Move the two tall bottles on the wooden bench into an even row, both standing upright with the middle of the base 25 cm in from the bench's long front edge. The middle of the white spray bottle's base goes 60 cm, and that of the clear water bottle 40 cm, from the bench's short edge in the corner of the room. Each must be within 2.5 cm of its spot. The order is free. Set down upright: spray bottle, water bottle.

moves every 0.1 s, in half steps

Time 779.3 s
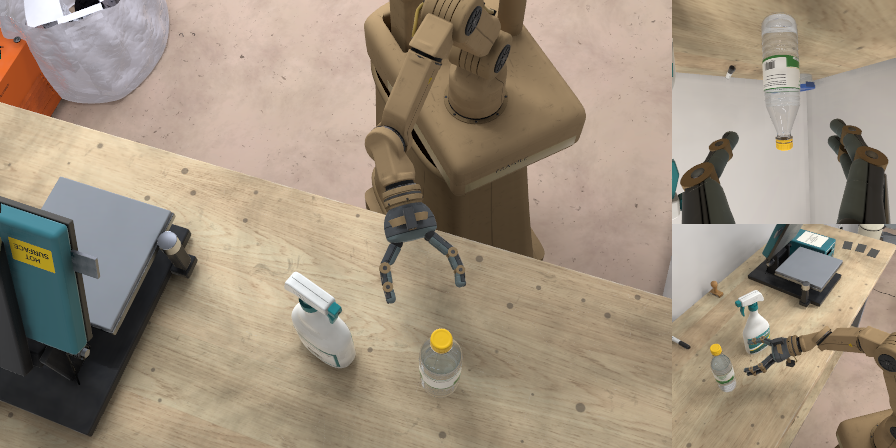C563 R504778359520533408598500521092t500446622i510552623m490552623e519732449

done
